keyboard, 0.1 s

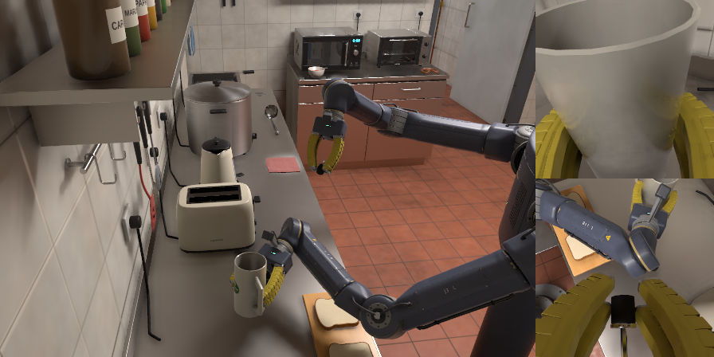R 154 591 1087, -25 77 -59, -91 2 41, 22. L -55 813 809, -57 22 -79, -81 2 59, 79. Camera 945, 0 50 87, 100 0 0

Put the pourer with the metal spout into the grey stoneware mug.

R> a4 f1 s13 e1 x4 L> d4 r2 w1 k2 e3 x14
